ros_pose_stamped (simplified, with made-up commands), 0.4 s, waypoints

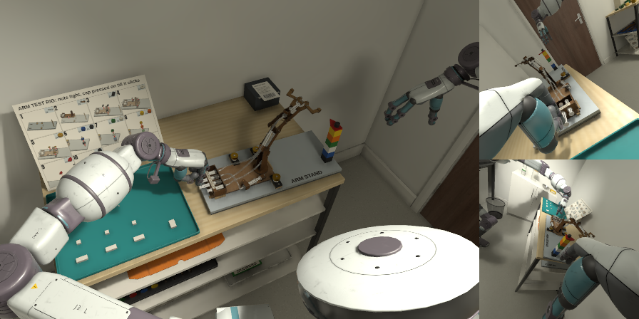R 805 -449 223, 0 1 -100, 9 100 1, 119, tips 21 -14 152, 30 130 154, 6 130 155. L 714 270 74, 6 -17 -98, -30 94 -18, 0, tips 30 -55 100, 27 -55 152, 9 -55 93. Base. Camera -36 240 1015, 66 -9 -75, -10 -99 4
right_pose: {position: {x: 0.8050, y: -0.4490, z: 0.2228}, orientation: {x: 0.044, y: 0.999, z: 0.003, w: 0.001}}
right_gripper: {position: 0.1190}
right_thumb: {thumb_x: 0.0213, thumb_y: -0.0136, thumb_z: 0.1519}
right_index: {index_x: 0.0299, index_y: 0.1296, index_z: 0.1536}
right_middle: {middle_x: 0.0058, middle_y: 0.1303, middle_z: 0.1545}
left_pose: {position: {x: 0.7137, y: 0.2703, z: 0.0741}, orientation: {x: -0.153, y: 0.984, z: -0.087, w: 0.015}}
left_gripper: {position: 0.0000}
left_thumb: {thumb_x: 0.0301, thumb_y: -0.0547, thumb_z: 0.0997}
left_index: {index_x: 0.0267, index_y: -0.0549, index_z: 0.1518}
left_middle: {middle_x: 0.0088, middle_y: -0.0546, middle_z: 0.0927}
base: {forward: 0.0000, left: 0.0000, turn_left: 0.000}

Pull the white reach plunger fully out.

right_pose: {position: {x: 0.8046, y: -0.4493, z: 0.2222}, orientation: {x: 0.044, y: 0.999, z: 0.003, w: 0.001}}
right_thumb: {thumb_x: 0.0212, thumb_y: -0.0135, thumb_z: 0.1519}
right_index: {index_x: 0.0300, index_y: 0.1295, index_z: 0.1536}
right_middle: {middle_x: 0.0057, middle_y: 0.1302, middle_z: 0.1545}
left_pose: {position: {x: 0.7132, y: 0.2703, z: 0.0882}, orientation: {x: -0.153, y: 0.984, z: -0.087, w: 0.015}}
left_thumb: {thumb_x: 0.0301, thumb_y: -0.0549, thumb_z: 0.0996}
left_index: {index_x: 0.0262, index_y: -0.0596, index_z: 0.1540}
left_middle: {middle_x: 0.0088, middle_y: -0.0546, middle_z: 0.0926}
base: {forward: -0.0001, left: 0.0000, turn_left: 0.000}
